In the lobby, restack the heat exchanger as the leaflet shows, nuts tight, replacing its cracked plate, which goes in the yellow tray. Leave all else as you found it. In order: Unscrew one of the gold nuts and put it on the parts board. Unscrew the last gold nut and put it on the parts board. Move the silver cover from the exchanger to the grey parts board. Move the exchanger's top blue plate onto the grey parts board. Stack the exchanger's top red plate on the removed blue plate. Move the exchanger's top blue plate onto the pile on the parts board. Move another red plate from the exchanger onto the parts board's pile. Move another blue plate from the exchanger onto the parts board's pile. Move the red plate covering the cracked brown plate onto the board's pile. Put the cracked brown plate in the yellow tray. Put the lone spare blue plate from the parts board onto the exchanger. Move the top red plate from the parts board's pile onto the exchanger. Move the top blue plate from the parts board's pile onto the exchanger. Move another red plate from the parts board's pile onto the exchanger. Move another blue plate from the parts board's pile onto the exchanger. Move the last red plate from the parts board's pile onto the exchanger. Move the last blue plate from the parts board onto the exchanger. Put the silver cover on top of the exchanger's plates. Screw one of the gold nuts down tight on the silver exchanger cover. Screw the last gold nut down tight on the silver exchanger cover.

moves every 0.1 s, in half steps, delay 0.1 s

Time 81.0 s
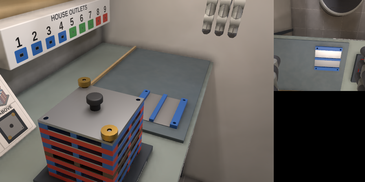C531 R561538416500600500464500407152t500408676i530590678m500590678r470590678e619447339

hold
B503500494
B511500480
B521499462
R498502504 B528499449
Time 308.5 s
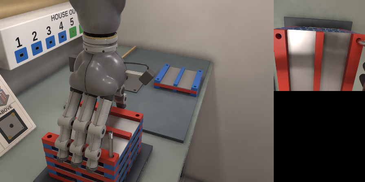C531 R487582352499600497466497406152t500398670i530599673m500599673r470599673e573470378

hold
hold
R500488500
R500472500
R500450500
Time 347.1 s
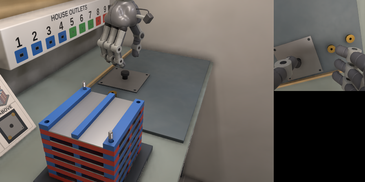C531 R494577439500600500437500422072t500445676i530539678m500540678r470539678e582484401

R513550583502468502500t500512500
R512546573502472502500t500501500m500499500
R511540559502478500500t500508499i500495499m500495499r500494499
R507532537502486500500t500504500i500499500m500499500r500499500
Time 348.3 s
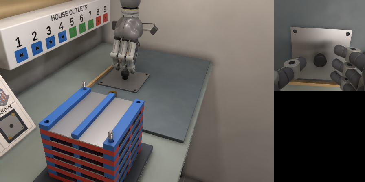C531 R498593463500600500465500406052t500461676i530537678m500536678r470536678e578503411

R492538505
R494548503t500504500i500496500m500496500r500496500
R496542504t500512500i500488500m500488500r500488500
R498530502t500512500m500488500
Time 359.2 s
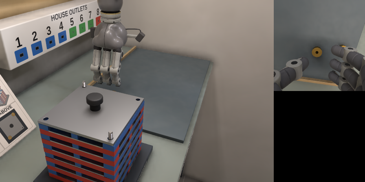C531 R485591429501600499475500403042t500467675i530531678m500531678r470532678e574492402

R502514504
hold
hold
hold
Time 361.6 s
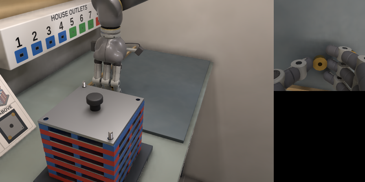C531 R484596428500600500480500402025t500476675i530521677m500524678r470520677e574494403

R490410459500478500500
R488408455500476500500m500495499
R488406455500476500500e506462472
R490406455498476498500e504468472
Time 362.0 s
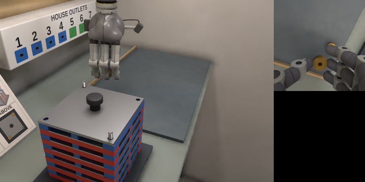C531 R482579420499600501495501400025t500476675i530520677m500524678r470520677e575486398

R490410455498474498500m500494498e499468470
R485416444500470500500e497468468
R480424430500464500500e493472467
R479444418500456498500
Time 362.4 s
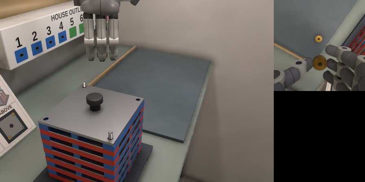C531 R479557406499600501521501402024t500476675i530520677m500523678r470520677e576477390

R476464410500450498500
R474482403498446498500
R474494401498446500500
R477506414500454500500
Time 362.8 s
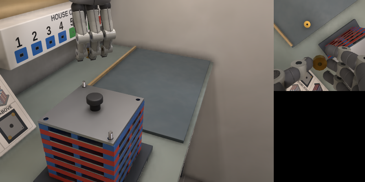C531 R473552385500600500558500419024t500476675i530520677m500523678r470520677e572474383

R482512430500462500500
R488518455498476500500e488510501
R496520480498488500500e493512507
R500512496
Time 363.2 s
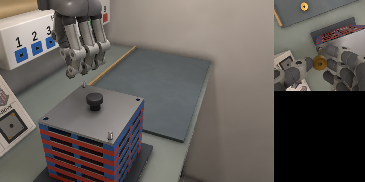C531 R471556374501600500573500432024t500476675i530520677m500523678r470520677e568476382

R500502498
hold
hold
R509510511500516502500
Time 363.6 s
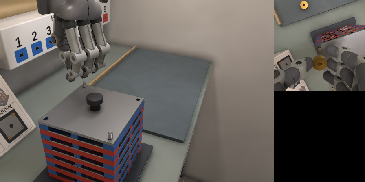C531 R471556374500600500574500432024t500476675i530520677m500523678r470520677e568476382

R517520516500528502500
R513518511500520500500
R504514504
R500514500
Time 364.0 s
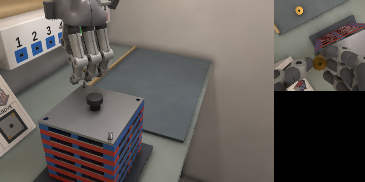C531 R473560376500600500564500423024t500476675i530520677m500523678r470520677e570476384

R502512500
R502510500
R500510500
hold
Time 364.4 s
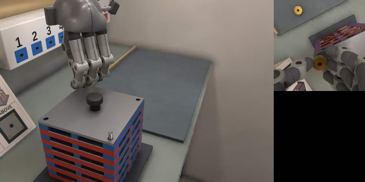C531 R473563376500600500564500423024t500476675i530520677m500523678r470520677e570477384

R500502500
hold
hold
R500506500t500507498i500498499m500492497r500498499
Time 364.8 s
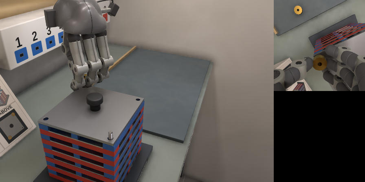C531 R473563376500600500564500423024t500476675i530520677m500523678r470520677e570477384

R500512500500504500500t500512497i500496499m500490497r500495499
R500510500500524500500i500496499
R500504500500548500500i500496499m500489497r500496499
R502504498500572500500t500511496e499496494
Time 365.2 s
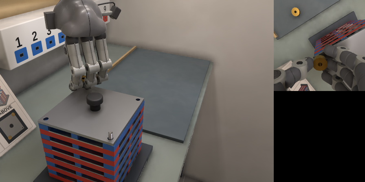C531 R473565376500600500548500412023t500478675i530516676m500523678r470515676e569476384

R502504498500590500500m500487496r500498499
R502504498500596500500
R502502498500598500500
R500504498500600500500e497492488
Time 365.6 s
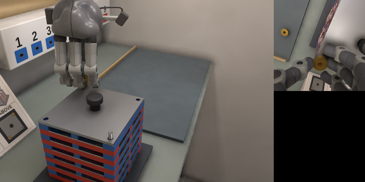C531 R473565376500600500489500401022t500478675i530515676m500523678r470514676e570475382

R500504498500600500500
R500502498500598500500
R500502498500600500500
R500502498500600500500e497492486
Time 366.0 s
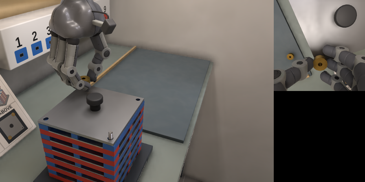C531 R473565376500600500423500436023t500478675i530515676m500523678r470513676e569472378

R500502498500598500500
R500502498500598500500
R500502498500600500500
R500502498500600500500
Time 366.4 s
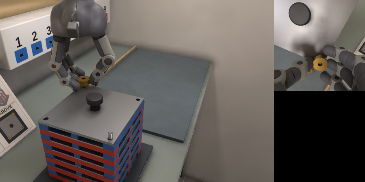C531 R474565376500600500400500506023t500478675i530515676m500523678r470513676e569470374

R500502498500602500500
R498502498500602500500e495494484
R498502498500602500500
R498502500500604500500
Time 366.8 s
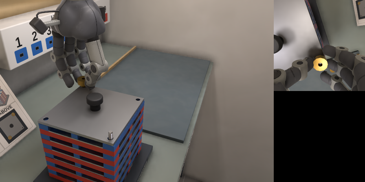C531 R474565376500600500441500581023t500478675i530515676m500524678r470513676e568468369

R498502500500604500500
R498502500500602500500
R500502500500602500500e495496484
R500502500500604500500
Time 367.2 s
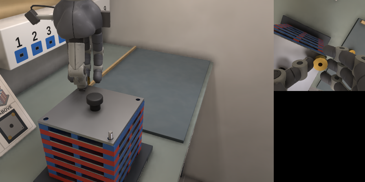C531 R473565375500600500507500600023t500478675i530515676m500524678r470513676e567466364

R500502500500604500500
R500502500500602500500
R500500502500602500500
R500500502500604500500e495496484
